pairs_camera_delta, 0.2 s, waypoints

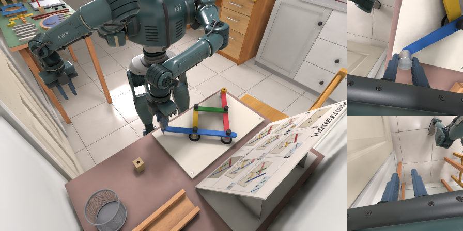R -418 -86 765, 1 67 75, 70 -54 47, 26. L -43 23 721, 0 66 75, 64 57 -51, 26. Base. Camera 634, 0 -67 -75

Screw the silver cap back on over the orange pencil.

R: position x=+0 y=+0 z=+0 | L: position x=+0 y=+0 z=+0 rotation rx=+0.1 ry=+17.2 rz=+19.3 grip=-9 | base forward=+0 left=+0 turn_left=+0.0
